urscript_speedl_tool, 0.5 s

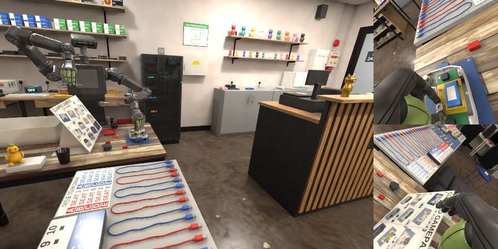R -710 137 1131, 0 100 0, 41 0 -91, 96, tips 15 -12 123, 21 106 124, 4 106 125, -13 107 122, -28 104 102. L -330 439 1150, 0 100 0, -63 0 78, 5, tips 15 -33 124, 16 -61 125, 6 -45 63, -10 -42 56, -22 -42 51. Base. Camera 1244, 1 32 95, 100 -4 0

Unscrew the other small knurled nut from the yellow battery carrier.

speedl(in_tool([0.000, 0.000, 0.000, 0.00, 0.00, 0.00]), a=5) # right
rq_move(0) # right
set_thumb([0.000, 0.000, 0.000]) # right
set_index([0.000, 0.000, 0.000]) # right
set_middle([0.000, 0.000, 0.000]) # right
set_ring([0.000, 0.000, 0.000]) # right
set_little([0.000, 0.000, 0.000]) # right
speedl(in_tool([-0.001, -0.001, 0.002, -0.01, -0.02, 1.39]), a=5) # left
rq_move(243) # left
set_thumb([-0.002, -0.007, 0.000]) # left
set_index([0.000, 0.001, 0.001]) # left
set_middle([0.000, 0.002, 0.024]) # left
set_ring([0.000, 0.004, 0.019]) # left
set_little([0.001, 0.006, 0.018]) # left
set_base([0.000, 0.000, 0.000])
